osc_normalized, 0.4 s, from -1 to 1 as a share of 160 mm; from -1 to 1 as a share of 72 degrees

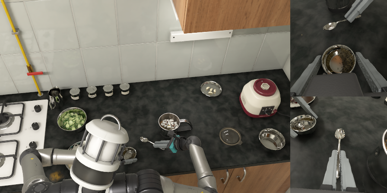R 381 -273 28, 44 66 -62, 82 -57 -3, 6. L 346 -130 27, 39 -63 -67, -85 -53 1, 80. Camera -421 -118 1378, 64 -8 -77, -12 -99 0

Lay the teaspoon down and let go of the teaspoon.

[0.001, 0.002, -0.025, 0.000, 0.000, 0.000, 1.00, -0.035, 0.051, 0.077, 0.000, 0.000, 0.000, -1.00]
